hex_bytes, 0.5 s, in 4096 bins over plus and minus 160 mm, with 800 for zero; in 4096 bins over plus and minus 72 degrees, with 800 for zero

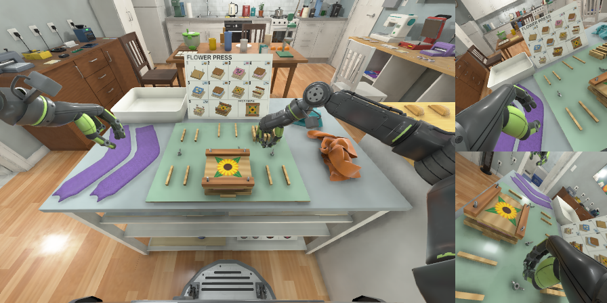R 145 388 416, 0 100 0, -97 0 24, 6, tips 15 32 124, 24 53 125, 6 54 125, -10 40 62, -21 40 56. L -310 277 314, 27 96 0, 1 0 -100, 24, tips 15 -28 124, 24 -67 125, 6 -67 125, -10 -40 67, -22 -39 60. Base. Head 0 46. Camera 1258, 0 72 70, 100 0 0

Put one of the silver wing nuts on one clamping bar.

94198A51B7FD7FE624FFF8008008008008008008008008008017FF7DF7FD7FF7F1800800800800800800C08800800800800800800800800800800800800800800800800800800800800
